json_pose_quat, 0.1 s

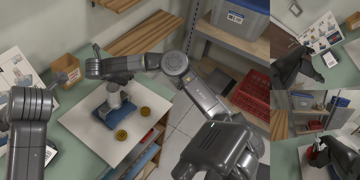R 625 -393 42, 27 -33 -91, -77 -64 0, 53, tips 15 12 125, 24 80 125, 6 81 125, -10 40 61, -21 40 54. L 601 91 298, 0 0 -100, -100 0 0, 96, tips 15 12 123, 21 -106 124, 4 -106 125, -13 -107 122, -28 -104 102. Base. Camera 199 253 858, 31 -58 -76, -87 -49 2
{"right": {"position": [0.625, -0.393, 0.042], "rotation": [0.092, 0.885, -0.413, 0.196], "gripper": 0.053, "thumb": [0.015, 0.012, 0.125], "index": [0.024, 0.080, 0.125], "middle": [0.006, 0.081, 0.125], "ring": [-0.010, 0.040, 0.061], "little": [-0.021, 0.040, 0.054]}, "left": {"position": [0.601, 0.091, 0.298], "rotation": [0.000, 0.707, -0.707, -0.002], "gripper": 0.096, "thumb": [0.015, 0.012, 0.123], "index": [0.021, -0.106, 0.124], "middle": [0.004, -0.106, 0.125], "ring": [-0.013, -0.107, 0.122], "little": [-0.028, -0.104, 0.102]}, "base": [0.000, 0.000, 0.000]}

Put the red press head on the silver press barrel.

{"right": {"position": [0.620, -0.382, 0.087], "rotation": [0.092, 0.888, -0.401, 0.205], "gripper": 0.038, "thumb": [0.016, 0.027, 0.123], "index": [0.023, 0.070, 0.124], "middle": [0.006, 0.077, 0.125], "ring": [-0.010, 0.040, 0.058], "little": [-0.021, 0.040, 0.053]}}
